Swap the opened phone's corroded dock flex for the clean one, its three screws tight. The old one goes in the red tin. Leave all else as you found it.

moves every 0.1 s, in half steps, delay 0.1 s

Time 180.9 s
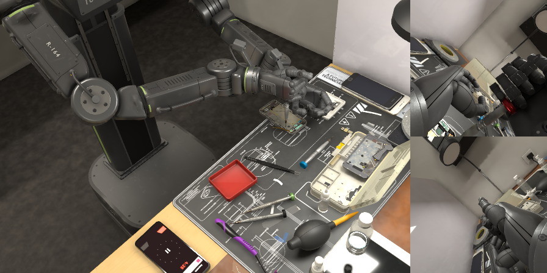C549 R538651424594497534534496406000t546584565i519539548m504538545r489535539l476536553e422642405 L537670410481500402402500519011t515478590i514443592m505464562r492466556l482467550e480662518

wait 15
R498500500
hold
hold
hold
hold
hold
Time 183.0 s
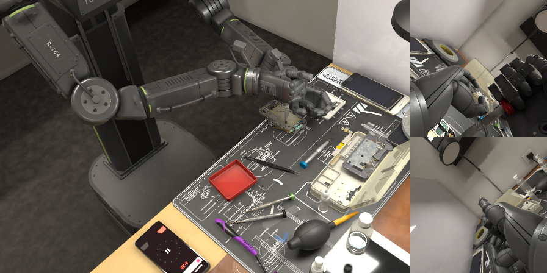C549 R538651424594497535534496406000t546584565i519539548m504538545r489535539l476536553e422642405 L537670410481500402402500519011t515478590i514443592m505464562r492466556l482467550e480662518

hold
hold
hold
hold
R498500500502500498500
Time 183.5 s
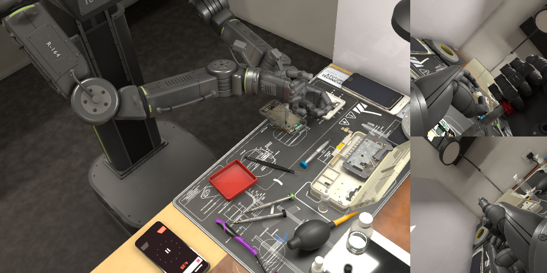C549 R538651424594497535534496406000t546584565i519539548m504538545r489535539l476536553e422642405 L537670410481500402402500519011t515478590i514443592m505464562r492466556l482467550e480662518

R498496502
R498490502
R496486500
hold
hold
